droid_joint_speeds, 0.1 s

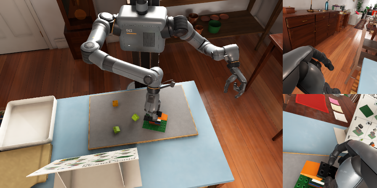R joints 93 25 -76 79 -116 80 -86, 560 132 114, -5 18 -98, 96 -26 -10, 14, tips 17 24 108, 26 66 109, 6 44 67, -13 42 59. L joints -26 36 41 137 42 -72 71, 421 519 163, 59 -33 -74, -49 -87 -1, 26, tips 17 -17 123, 26 -76 125, 6 -44 75, -13 -40 67. Torso joints 564. Base. Camera 1116 147 1029, -59 -10 -80, -12 99 -3

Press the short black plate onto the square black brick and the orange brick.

[-0.01, 0.02, -0.01, 0.02, -0.01, -0.01, 0.00, 0.88, 0.000, 0.000, 0.000, 0.000, 0.000, 0.000, 0.000, 0.000, 0.000, 0.000, 0.000, 0.000, 0.00, 0.00, 0.00, 0.00, 0.00, 0.00, 0.00, 0.73, 0.000, 0.000, 0.000, 0.000, 0.000, 0.000, 0.000, 0.000, 0.000, 0.000, 0.000, 0.000, 0.000, 0.000, 0.000, 0.00]
